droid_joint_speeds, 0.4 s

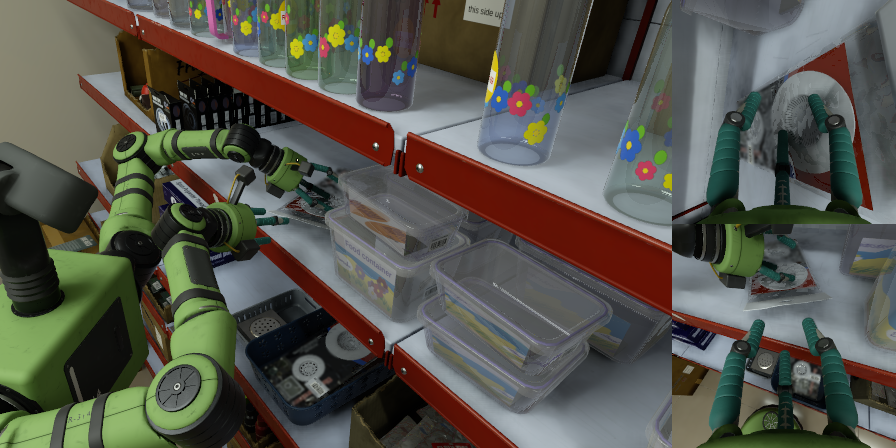R joints 107 -6 -70 109 -124 64 35, 324 282 417, 38 83 -40, 88 -19 44, 51. L joints 58 118 -32 126 -94 57 10, 417 475 390, 80 22 -55, -4 -91 -42, 62. Torso joints 689. Camera 535 -521 913, -9 85 -51, 99 13 4

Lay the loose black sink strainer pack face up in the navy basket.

[0.00, 0.00, 0.00, 0.00, 0.00, 0.00, 0.00, 0.50, 0.31, -0.13, -0.29, -0.26, 0.67, -0.09, -1.09, 0.39, 0.000]
